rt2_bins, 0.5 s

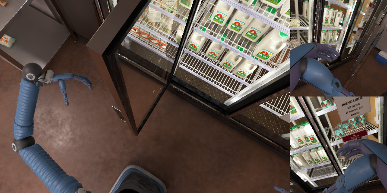R 638 -492 1160, 33 82 -47, 93 -38 0, 116, tips 15 -27 139, 23 111 142, 6 111 142, -11 112 137. L 459 554 1164, -30 -79 -53, -94 35 0, 116, tips 15 27 139, 23 -111 142, 6 -111 142, -11 -112 138. Camera 380 122 2298, 21 13 -97, 52 -85 0

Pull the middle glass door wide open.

0 128 128 128 128 128 128 0 128 128 128 128 128 128 128 128 128 128 128 128 128 126 128 128 128 128 0 128 128 128 128 128 128 128 128 128 128 128 128
